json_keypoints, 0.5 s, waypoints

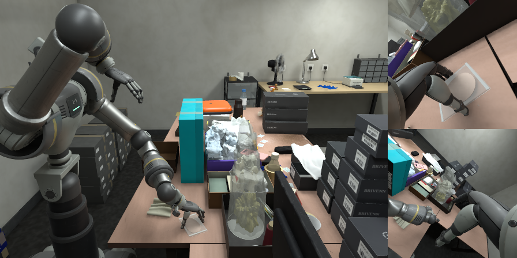R 294 54 543, 0 0 -100, 100 0 0, 81, tips 13 -10 103, 18 89 104, 3 90 105, -11 90 102, -24 88 86. L 513 47 11, 1 1 -100, -90 -43 -2, 79, tips 13 7 104, 18 -85 106, 3 -86 105, -11 -83 102, -23 -82 89. Camera 546 -826 773, -2 93 -36, 100 2 -2
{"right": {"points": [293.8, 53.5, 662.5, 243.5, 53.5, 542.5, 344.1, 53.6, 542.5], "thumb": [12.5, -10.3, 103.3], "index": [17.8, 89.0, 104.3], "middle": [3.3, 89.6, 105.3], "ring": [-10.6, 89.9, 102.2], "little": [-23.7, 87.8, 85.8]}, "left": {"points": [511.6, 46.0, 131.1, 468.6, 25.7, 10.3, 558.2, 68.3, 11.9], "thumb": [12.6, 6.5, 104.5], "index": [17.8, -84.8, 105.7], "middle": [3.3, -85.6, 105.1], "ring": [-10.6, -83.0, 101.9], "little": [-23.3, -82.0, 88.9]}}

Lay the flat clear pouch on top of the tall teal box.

{"right": {"points": [294.1, 53.4, 662.5, 243.9, 53.5, 542.5, 344.5, 53.5, 542.5]}, "left": {"points": [512.1, 46.3, 133.1, 477.2, 29.9, 12.5, 550.1, 64.6, 13.7], "thumb": [12.7, -1.6, 106.1], "index": [17.8, -79.9, 106.3], "middle": [3.3, -81.4, 105.8], "ring": [-10.5, -81.3, 102.2], "little": [-23.4, -80.4, 90.1]}}
